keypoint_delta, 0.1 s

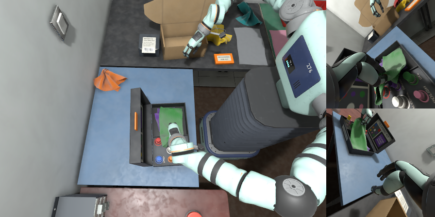R 152 708 594, -7 100 -5, -81 -9 -58, 28, tips 13 19 105, 18 60 105, 3 59 105. L 57 749 196, -2 100 6, 27 7 -96, 0, tips 13 -24 104, 17 -36 103, 4 -35 104. Base. Camera 870, 2 92 39, 100 -2 0

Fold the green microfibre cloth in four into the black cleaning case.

R500500500497500498504500503t500499500m500500500 L499492496501501498501501498t502478492i498512493m501506498
